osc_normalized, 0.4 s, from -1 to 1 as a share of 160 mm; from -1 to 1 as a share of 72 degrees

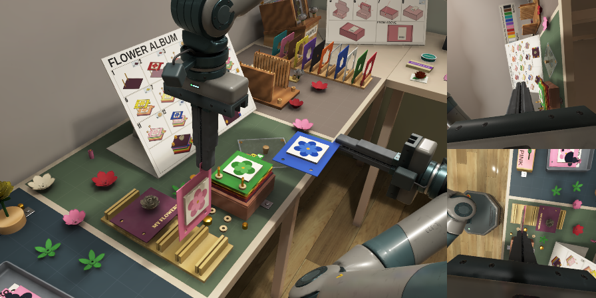R 576 93 202, -2 1 -100, 100 -1 -2, 1. L 420 -178 149, 100 -8 0, 0 0 -100, 1. Base. Camera 252 536 631, 44 -68 -59, -83 -56 2

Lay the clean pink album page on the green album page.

[-0.006, -0.247, 0.045, 0.156, 0.158, -0.174, 0.95, 0.002, -0.003, -0.002, 0.000, 0.000, 0.000, 0.95, 0.000, 0.000, 0.000]
